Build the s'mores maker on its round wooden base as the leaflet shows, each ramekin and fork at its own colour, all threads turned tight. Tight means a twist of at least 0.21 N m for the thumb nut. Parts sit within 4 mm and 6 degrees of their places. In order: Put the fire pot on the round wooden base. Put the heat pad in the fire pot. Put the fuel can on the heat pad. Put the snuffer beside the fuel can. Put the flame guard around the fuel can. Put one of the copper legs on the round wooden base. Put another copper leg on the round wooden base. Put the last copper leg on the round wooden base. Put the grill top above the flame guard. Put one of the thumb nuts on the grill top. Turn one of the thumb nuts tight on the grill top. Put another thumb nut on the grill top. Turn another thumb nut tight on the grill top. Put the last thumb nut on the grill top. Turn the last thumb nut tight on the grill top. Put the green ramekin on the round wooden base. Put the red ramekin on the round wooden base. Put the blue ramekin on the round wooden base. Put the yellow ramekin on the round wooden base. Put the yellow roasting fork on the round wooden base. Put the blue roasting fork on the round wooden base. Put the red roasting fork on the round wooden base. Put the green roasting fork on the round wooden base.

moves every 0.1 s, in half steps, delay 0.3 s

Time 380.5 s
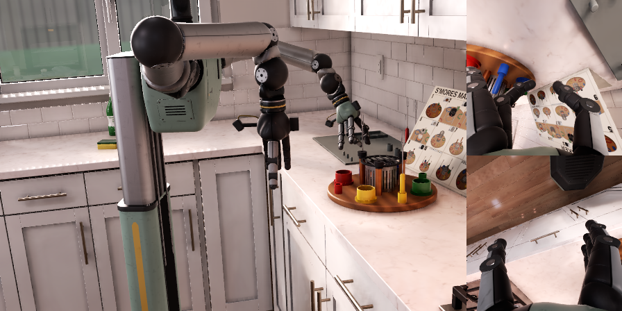C515 R523598564500600500516500599126t500425645i523574647m500574647r477574647e465517520 L610620717539583460568504573028t500524645i523400631m500478646r477402633e527540793

L579492596502488499500
L579496594500488500500
L578496590500488500500
L581494589502488499500
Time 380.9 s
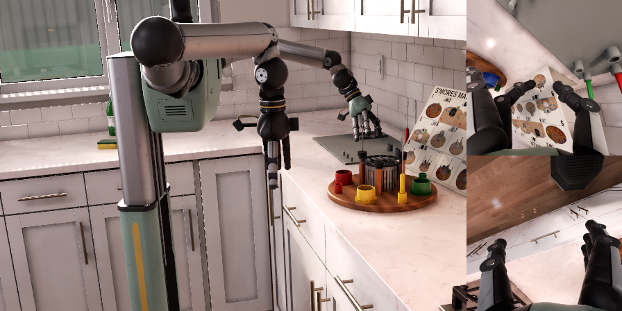C515 R523598564500600500516500599126t500425645i523574647m500574647r477574647e465517520 L627619740543583463562503579028t500524645i523400631m500478646r477402633e528539793

L577494579502490499500
L567496562500492498500
L551498544500494498500
L525496523
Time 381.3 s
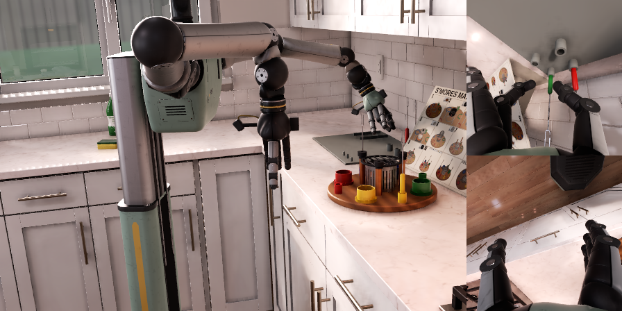C515 R523598564500600500516500599126t500425645i523574647m500574647r477574647e465517520 L645619760545583467555503584028t500524645i523400631m500478646r477402633e538539785

hold
hold
hold
hold
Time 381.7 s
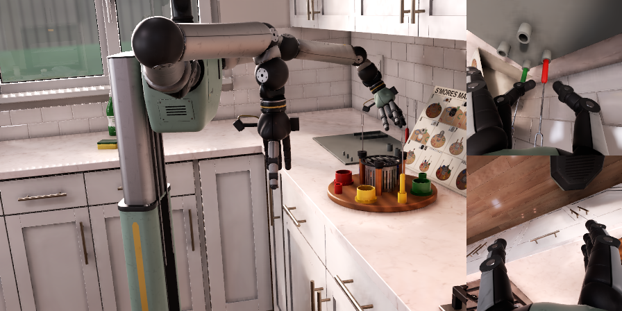C515 R523599564500600500516500599126t500425645i523574647m500574647r477574647e465517520 L656619770547583468552504585028t500524645i523400631m500478646r477402633e548542773

hold
L499500498
L497498497
hold
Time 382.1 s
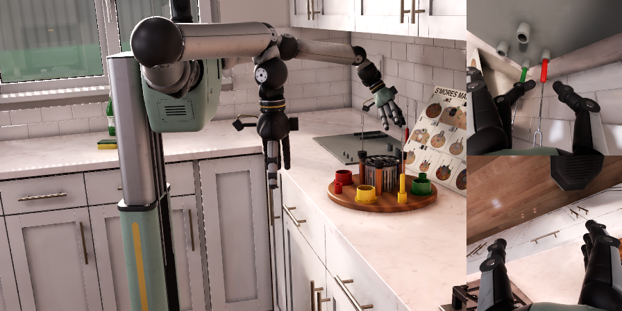C515 R523598564500600500516500599126t500425645i523574647m500574647r477574647e465517520 L656618770547582469551503586028t500524645i523400631m500478646r477402633e548542773

hold
L496498499
hold
L501508494
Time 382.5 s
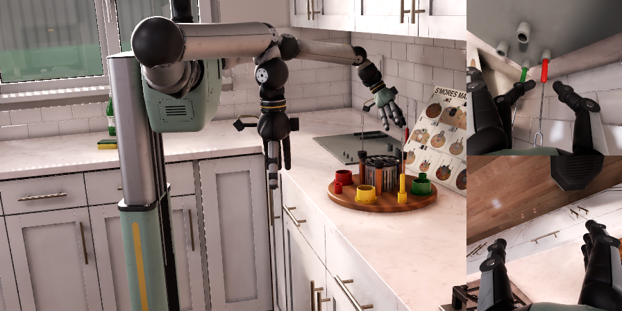C515 R523598564500600500516500599126t500425645i523574647m500574647r477574647e465517520 L656618770547582469551503586028t500524645i523400631m500478646r477402633e548542774

L509522490
L514530487
L516532487
L511520490
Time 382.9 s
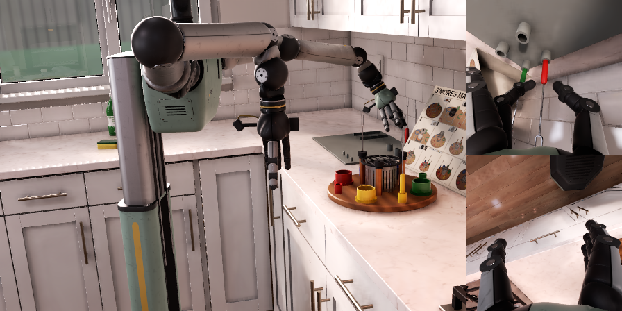C515 R523598564500600500516500599126t500425645i523574647m500574647r477574647e465517520 L657620769547582469552503586028t500524645i523400631m500478646r477402633e549542773

L501506494
hold
hold
hold
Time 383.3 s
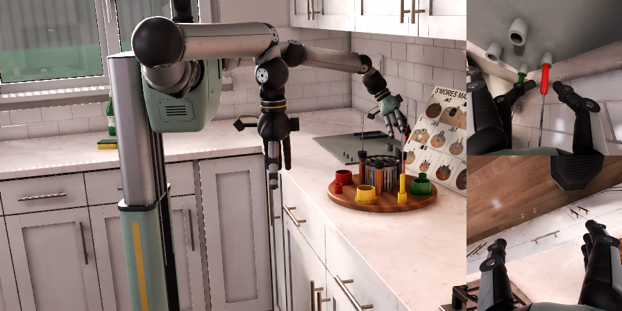C515 R523599564500600500516500599126t500425645i523574647m500574647r477574647e465517520 L660626767547583469552503586028t500524645i523400631m500478646r477402633e553547766

hold
Lt500497500i500497498m500502500
Lt500494500m500505500
Lm500508500
